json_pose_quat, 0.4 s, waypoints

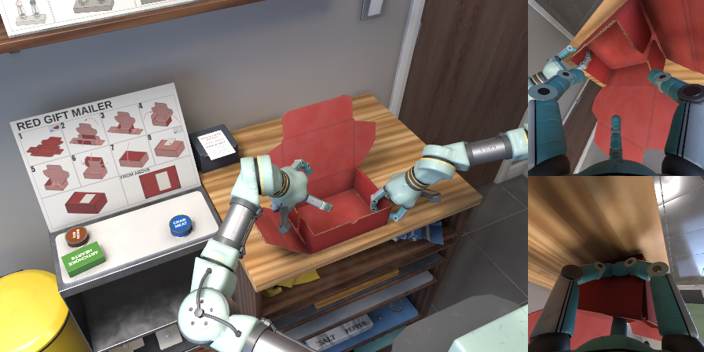R 574 -114 26, 35 27 -90, -54 84 4, 5, tips 0 -9 140, 9 -2 135, -2 13 143. L 586 107 162, 24 -64 -73, 18 77 -62, 100, tips 0 58 146, 50 -29 147, -50 -29 147. Base. Camera -93 517 981, 66 -29 -69, -41 -91 -1
{"right": {"position": [0.574, -0.114, 0.026], "rotation": [0.212, -0.269, 0.936, 0.081], "gripper": 0.005, "thumb": [0.000, -0.009, 0.140], "index": [0.009, -0.002, 0.135], "middle": [-0.002, 0.013, 0.143]}, "left": {"position": [0.586, 0.107, 0.162], "rotation": [0.147, 0.043, 0.928, -0.339], "gripper": 0.100, "thumb": [0.000, 0.058, 0.146], "index": [0.050, -0.029, 0.147], "middle": [-0.050, -0.029, 0.147]}, "base": [0.000, 0.000, 0.000]}

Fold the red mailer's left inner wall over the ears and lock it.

{"right": {"position": [0.573, -0.114, 0.015], "rotation": [0.206, -0.271, 0.937, 0.081], "gripper": 0.004, "thumb": [0.000, 0.005, 0.132], "index": [0.002, 0.001, 0.133], "middle": [0.021, -0.012, 0.119]}, "left": {"position": [0.573, 0.215, 0.172], "rotation": [0.152, 0.035, 0.953, -0.261], "thumb": [0.000, 0.059, 0.147]}}
